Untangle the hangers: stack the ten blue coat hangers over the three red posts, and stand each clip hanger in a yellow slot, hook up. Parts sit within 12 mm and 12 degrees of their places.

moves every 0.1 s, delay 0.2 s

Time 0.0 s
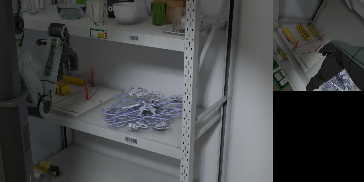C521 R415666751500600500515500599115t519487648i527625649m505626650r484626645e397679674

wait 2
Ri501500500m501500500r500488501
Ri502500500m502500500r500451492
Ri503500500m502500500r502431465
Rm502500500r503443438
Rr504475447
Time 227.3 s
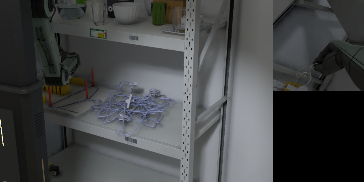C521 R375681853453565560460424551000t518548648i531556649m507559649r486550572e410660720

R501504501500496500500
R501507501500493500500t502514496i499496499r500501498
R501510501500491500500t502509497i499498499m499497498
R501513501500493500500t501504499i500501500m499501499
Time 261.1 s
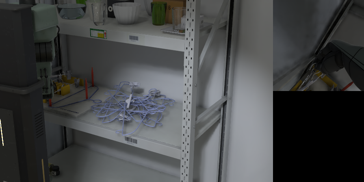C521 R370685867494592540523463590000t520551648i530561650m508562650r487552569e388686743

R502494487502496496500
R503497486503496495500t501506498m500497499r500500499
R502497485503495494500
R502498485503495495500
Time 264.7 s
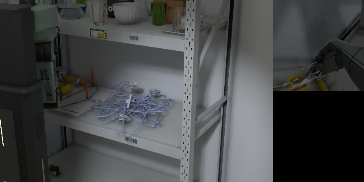C521 R369685857487588545477453585000t519551648i531561650m508561650r487552569e397695735

R502515500
R503514499500499500500
R503511499501497500500
R503509499501495500500
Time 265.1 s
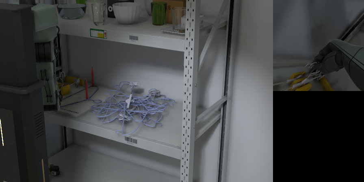C521 R369692857487588545477453585000t519551648i531561650m508561650r487552569e398697732

R502506499501492501500
R501503499502488502500
R502502500502487502500t501507498i499496499
R502501500502487501500t501508497i499495498m500496498r500500499
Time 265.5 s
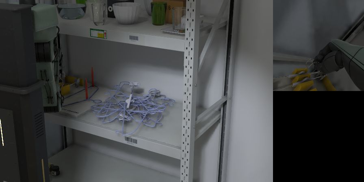C521 R369695857482587545469451582000t519551648i531561650m508561650r487552569e401698731

R502501500501487501500t501510497i498494498
R501501500501487502500t501511496m500495497
R501501501502488502500t501512495i498494497m499494497
R501501500502488502500t502514495i498493497m499493497
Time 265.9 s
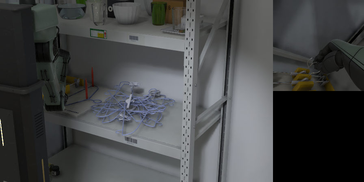C521 R370696857472586543454449573000t520551648i531561650m508561650r487552568e405696734

R501500500502487502500t501509497i499495498m500496498
R501501501501487502500t502513495i498493497m500494497
R501501501501487502500
R501500501502486502500
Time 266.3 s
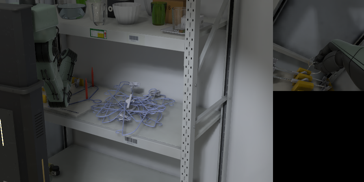C521 R369696857462584539442445561000t520552648i531561650m508561650r487552568e409692739

R501500501502487502500
R500500500501489501500
R500500500501492501500
R500500500501495501500
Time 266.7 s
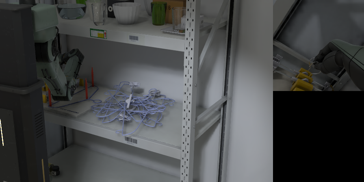C521 R369697857452581533433442547000t520552648i531561650m508561650r487552568e412685746

R501500500500497500500
hold
hold
Rt501511496i498494498m499495497
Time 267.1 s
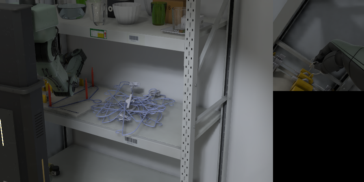C521 R369696857449581530430441541000t520552648i531561650m508561649r487552568e413683748

Rt501508497i498495498m499496498
Rt501503498i499499499m500500499r500499502
Rt500493500i501511501m501509500r500499506
Rt500486501i502513501m500512501r500497511
Rt500486501i500511500m500512501
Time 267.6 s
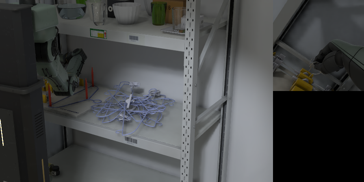C521 R369697857449581530430441541000t519551647i531562650m508562649r487551569e413683748

Rt500491501r500499505
Rr500500502
Ri500501500
hold
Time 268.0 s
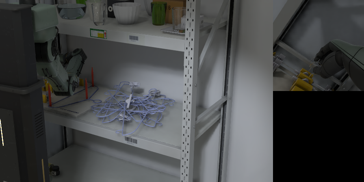C521 R369697857449581530430441541018t520537649i531575650m508575650r487548579e413683748

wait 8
R500499499
R501497499
R505492497
R509486495
R509483495
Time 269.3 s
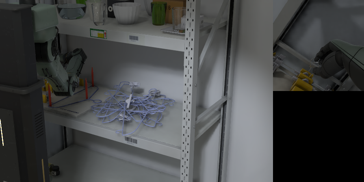C521 R370696857450581530430441541020t520536649i531575650m508575650r487548580e414683747

R508482496
R505486497
R502493499
R500497500
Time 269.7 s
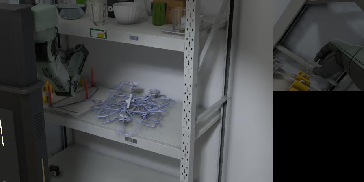C521 R373688855450581530430441541020t520536649i531575650m508575650r487548580e415683747

hold
hold
hold
R502496497498502501500t500497500i500503500m500503500
R505491493496505502500t500494500i500507500m500507500
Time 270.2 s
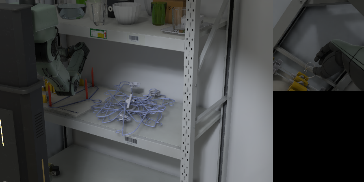C521 R374687855449581530430441541020t520536649i531575650m508575650r487548580e415682748

R511483486493510503500t500491500i500509500m500510500
R517476479489514503500t500490500i500510500m500511500
R523481475489516502500t500489500i500511500m500510500
R528491473491518501500t500489500i500511500m500510500
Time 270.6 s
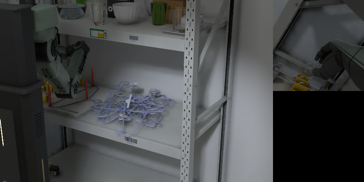C521 R377682850450582528438443554036t519529649i531584650m508584650r487548580e416688743

R533500471492520499500t500489500i500511500m500510500
R538507468492521497500t500489500i500510500m500511500
R541511465492522496500t500489500i500510500m500511500
R542512465493523496500t500489500i500510500m500511500
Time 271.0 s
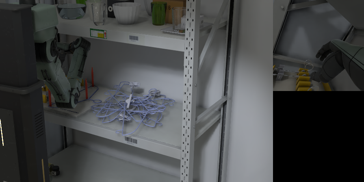C521 R391678837458586531458452577063t519515649i531598650m508598650r487548580e418698730

R542512466493523495500t500489500i500511500m500510500
R540512468492522495500t500489500i500511500m500510500
R540511468492521495500t500489500i500509500m500511500
R541512467492522495500t500490499i500509500m500511500
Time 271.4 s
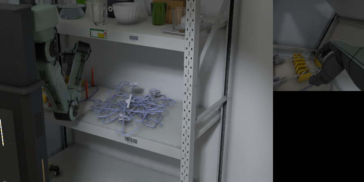C521 R410684822475591534486462591092t519501649i531612650m508612650r487548580e418706717

R543513467492523495500t500493499m500508500
R543513467491523495500i500504499
R542512467491523495500
R541511469492522495500
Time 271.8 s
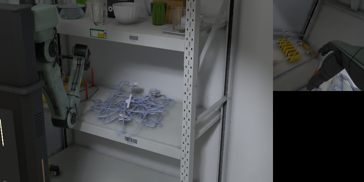C521 R429689807491595529517472595115t519489648i531623650m508624650r487548580e417710708

R540512469492521495500i500503499
R541512467492523495500
R540511463494524496500
R536510458498525498500
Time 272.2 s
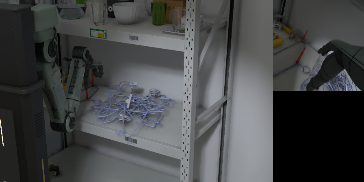C521 R448694792505598520547481586115t519488648i531622650m508625650r487548580e417712702

R532509455500526499500
R529507455501525499500
R528507455501524499500
R530508454501525499500
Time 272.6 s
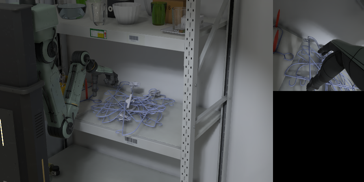C521 R463698773512598515576481562115t519488648i531623650m508625650r487548580e414715692

R531508452502527499500
R531508452502527499500
R531508452501527500500
R531508452501527500500
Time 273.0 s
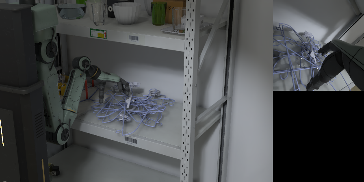C521 R477701752518597514594479527115t519488648i531623650m508625650r487548580e411717682

R530507454502526499500
R527507458501524499500
R521506467500518500500
R514504479500511500500
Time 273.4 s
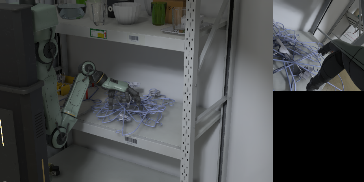C521 R490703731522597510597479488115t519488648i531623650m508625650r487548580e410717678

R508502490499506499500
R503501497499503499500
hold
hold
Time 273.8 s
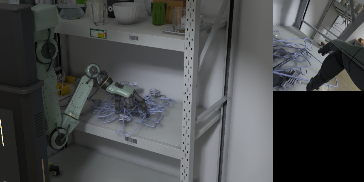C521 R495705723524597507594479473115t519488648i531623650m508625650r487548580e411717678

R501507500
R503513500
R505519500
R506522500499500501500
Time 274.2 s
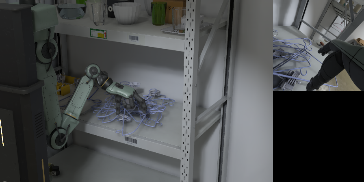C521 R496707723524597507594479472115t519488648i531623650m508625650r487548580e410717676

R504518500
R502511500
R501505500
hold
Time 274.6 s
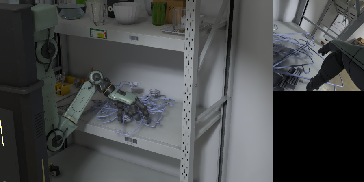C521 R498715723523597506594479473115t519488648i531623650m508625650r487548580e407717673

hold
Rt500505501i500499500m500499500
Rt500509501i500496500m500496500
Ri500497500
Rt501500500i500505499m500496500
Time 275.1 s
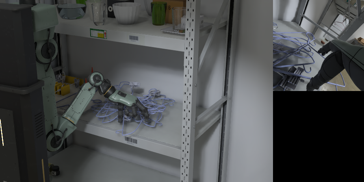C521 R498716723523597506594479473112t519491648i531620651m508624650r487548580e407717673

Rt500499500m500496499
Rm500496500
Rm500495500
Rm500495500
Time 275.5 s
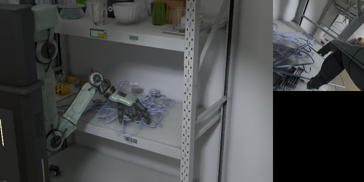C521 R498716723523597506594479473108t520492648i530620651m508618650r487548580e407717673

Rm500495500
Rm500495500
Rt500507501i501500500m500498500r500500499
Rt500518503i500495501m500494500r500500497
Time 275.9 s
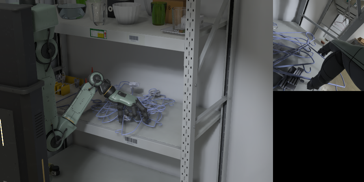C521 R498716723523597506594479473106t519492648i530621651m508613650r487548580e407717673

Rt501527503i499491502m500490500r500500496
Rt501526502i499492502m500487499r500500496
Rm500486500r500500497
Rr500500497
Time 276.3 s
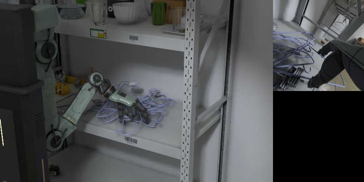C521 R498716723523597506594479473100t519496649i530618651m508613650r487548576e407717673

Ri500492502r500500497
Rm500486499r500501497
Rr500501497
hold
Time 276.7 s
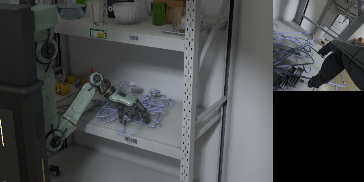C521 R498716723523597506594479473099t519497649i531618651m508613650r487549572e407717673

Rr500501497
hold
hold
R502496504498498499500t502524502m499486499r500502499
R504492508496496499500
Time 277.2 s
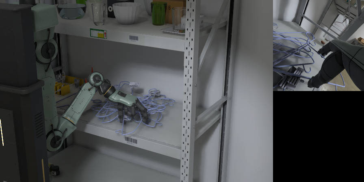C521 R498716723523597506594479473099t519497649i531618651m508613650r487550568e407717673

R506488513493495498500
R507485517491494498500
R508484517491493498500
R508484516491493498500
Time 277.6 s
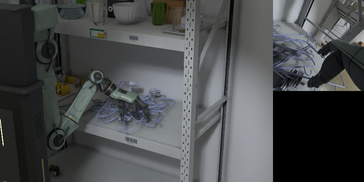C521 R500712727525597500595475481099t520497649i530618651m508613650r487552567e412717679

R508484517491493498500
R508484518491492498500
R508484519491492498500
R508483519491492497500
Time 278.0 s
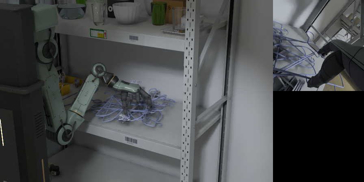C521 R504704734529595489595470495100t520497649i530618651m508613650r487552567e418715688

R508483518491492497500t500524502
R508484518491493497500
R508484517491493498500
R508486516491493498500
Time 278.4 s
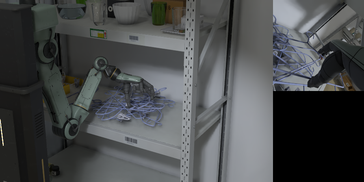C521 R508697742535592479594467512100t519497649i530618651m508613650r487552567e424712697

R508489517493490497500
R509491519494486497500
R510494519495483497500
R510497519496481497500
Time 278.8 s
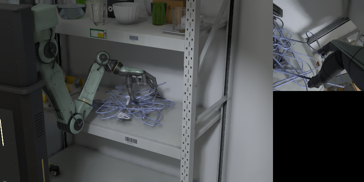C521 R512691749541587473589467530100t518496649i531618651m508613650r487552567e427710702

R510498518496480497500
R511498518496480497500
R511498518497480497500
R510498519497480497500
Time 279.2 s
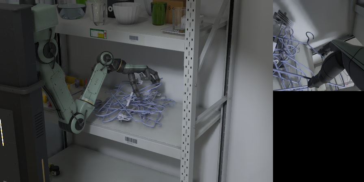C521 R517689758552583480575467557099t519497649i530618651m508613650r487552567e429710701

R510498518496481497500
R510498517496481497500
R511498517497480497500
R511498517497481498500
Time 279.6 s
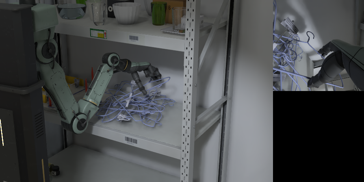C521 R522688767560580491553469579100t520496649i530618651m508613650r487552567e433709701

R511501518496484500500
R510505519495488503500t498524501
R509510519495494507500
R508513519494498509500
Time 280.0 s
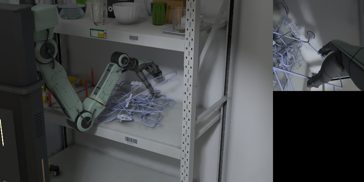C521 R527688776561579502531474591100t521497649i530618651m508613650r487552567e441705703

R508514520494499509500
R508513520495499510500
R507513519495500510500
R507512517495500508500
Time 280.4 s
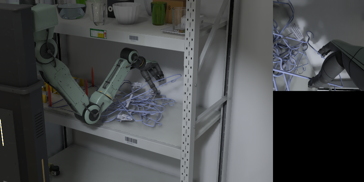C521 R530694784550587496530487595099t518497649i530618651m508613650r487552567e449698712

R505509510500499506500
R503505502506500504500
R500500490514500502500
R497496482519500500500
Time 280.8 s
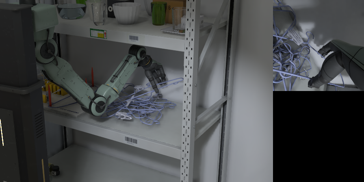C521 R532699790539592494530494595099t518497649i530618651m508613650r487552567e453695714

R493493482518501498500t502523502
R490490487513501497500
R486488494507502496500
R484486500502502496500
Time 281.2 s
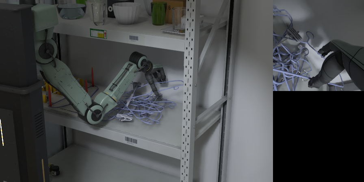C521 R530696785539591515531471591099t518497649i530618651m508613650r487552567e447703703

R484484503502500495500
R485483503505497493500
R489487503507496494500
R494491502507497496500t503524502
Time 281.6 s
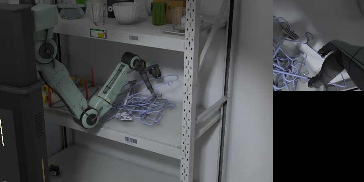C521 R524690785546587520529465589099t518497649i531618652m508613650r487552567e442705702

R497495501505498498500
R499499501502499499500
hold
Rt505524502
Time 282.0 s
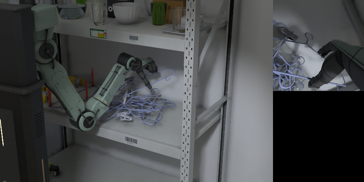C521 R521686786549583527523457587099t517497649i531617652m508613650r487552567e441706701

hold
R501497502499502499500
R501494505496505497500
R502489509491510494500
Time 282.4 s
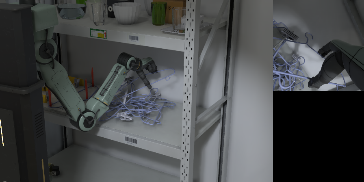C521 R522686786550583525524459588099t518497649i531617652m508613650r487552567e441706702

R502484512487513493500
R501482512487514493500
R499483510489515493500
R491487505494516493500
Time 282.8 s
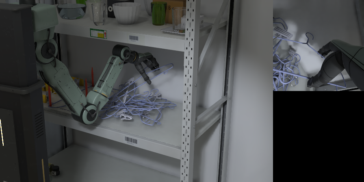C521 R523680789559581502536472589099t521496649i531618652m508612650r487552567e442701714

R484490499501516493500
R481490494506516493500t500524502
R481490491510517493500
R482490489513516493500
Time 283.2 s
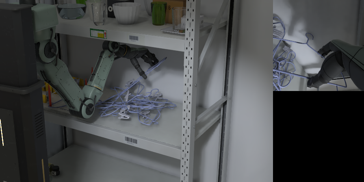C521 R518675789565575486553468579099t520497649i531618652m508612650r487552567e435700719

R485488488514513493500
R490485491515511494500
R494481495516509495500
R497477498516507495500t507524502m500489499
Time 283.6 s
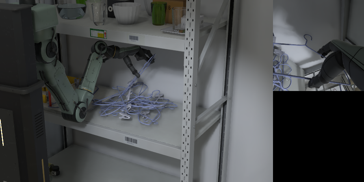C521 R511669784569571488563449558098t516497649i532617652m508611650r487552567e428704717

R498474499514505496500
R500478500509504497500t511524502i497492501
R501485500
R500492500t504522500i497484502m500494500
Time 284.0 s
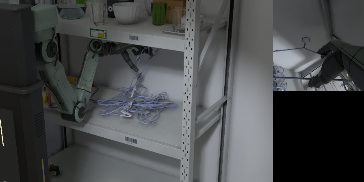C521 R510659784572569496564436543092t519501650i532619651m508605649r487552567e427703719

hold
hold
hold
R499504498503501502500
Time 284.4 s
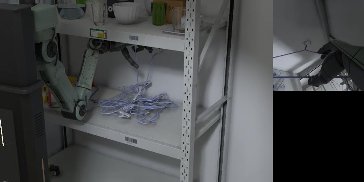C521 R510657784572569496564436542090t520502649i530619651m508604649r487552567e428702720

R498508496505503504500
R496513494506504507500
R495517493508505509500
R496518492509506510500t501522499i499481501m500493500
